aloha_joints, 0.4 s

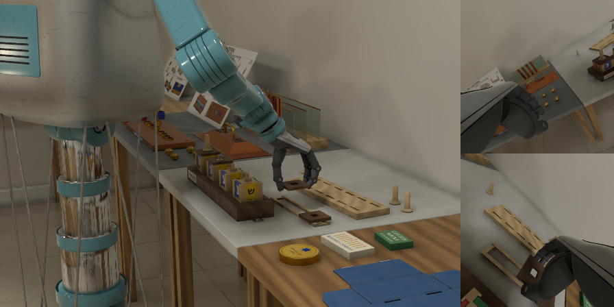R joints -33 46 -6 113 -4 -50 71, 272 -416 69, 0 0 -100, 87 -49 0, 49, tips 15 14 124, 21 78 125, 4 79 125. L joints -18 72 -11 130 43 -38 32, 338 285 217, 0 -15 -99, -94 34 -5, 12, tips 15 -33 124, 21 -60 126, 4 -61 125. Torso joints 437. Base. Camera -1142 -1380 553, 75 61 -23, 63 -78 -3
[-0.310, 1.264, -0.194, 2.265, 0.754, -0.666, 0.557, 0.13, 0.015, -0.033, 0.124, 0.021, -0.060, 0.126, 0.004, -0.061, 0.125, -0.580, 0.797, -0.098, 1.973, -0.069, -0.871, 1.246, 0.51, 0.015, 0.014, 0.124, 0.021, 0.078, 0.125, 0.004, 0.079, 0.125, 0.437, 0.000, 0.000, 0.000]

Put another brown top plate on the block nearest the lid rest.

[-0.306, 1.261, -0.199, 2.263, 0.753, -0.667, 0.554, 0.12, 0.015, -0.033, 0.124, 0.021, -0.061, 0.126, 0.004, -0.061, 0.125, -0.762, 0.719, -0.082, 2.304, -0.220, -1.098, 1.293, 0.36, 0.016, 0.028, 0.122, 0.021, 0.069, 0.124, 0.004, 0.073, 0.124, 0.438, 0.000, 0.000, -0.001]
